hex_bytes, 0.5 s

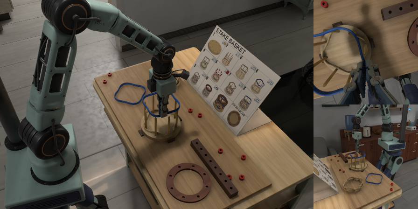R 26 870 846, 3 100 0, 43 -1 -90, 3. Base. Camera 1874, 0 70 71, 100 0 0

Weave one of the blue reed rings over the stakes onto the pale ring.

7F880295F800800800FFF800800800
